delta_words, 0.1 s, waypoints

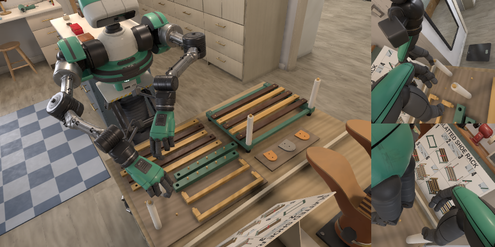R -152 638 453, 3 100 1, 88 -2 -47, 42, tips 16 19 124, 24 76 125, 6 75 125, -10 40 66, -22 39 60. L -145 600 582, 0 100 0, 22 0 97, 42, tips 15 -19 125, 24 -76 125, 6 -76 125, -10 -40 66, -21 -39 60. Base. Camera 839, -7 65 76, 99 11 0

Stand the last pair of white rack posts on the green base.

R right 2 away 2 tipaway 0 open 1t500500499m500500500r500499500l501501499 L right 2 away 1 tipaway 0 open 1t500500500i500499500r500501500l501500499 B500468500
